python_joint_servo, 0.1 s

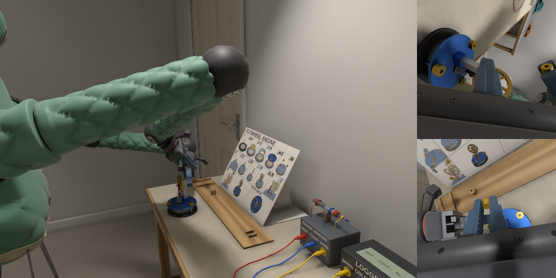R joints 106 10 -115 116 -127 76 137, 682 157 189, 65 3 -76, -24 -94 -25, 12. L joints 51 56 -64 104 129 -67 10, 670 183 108, -28 -84 -46, -15 -44 89, 0. Torso joints 689. Base. Camera 278 -965 615, 37 89 -26, 92 -40 -5
right.servo_j([1.851, 0.168, -2.009, 2.031, -2.220, 1.322, 2.392])
right.gripper.move(0.012)
left.servo_j([0.893, 0.982, -1.120, 1.822, 2.246, -1.164, 0.172])
left.gripper.move(0.000)
torso.move(0.689)
base.move(0.000, 0.000, 0.000)

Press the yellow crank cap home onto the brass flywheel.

right.servo_j([1.881, 0.047, -2.078, 2.122, -2.371, 1.522, 2.513])
right.gripper.move(0.000)
left.servo_j([0.894, 0.981, -1.121, 1.821, 2.244, -1.164, 0.174])
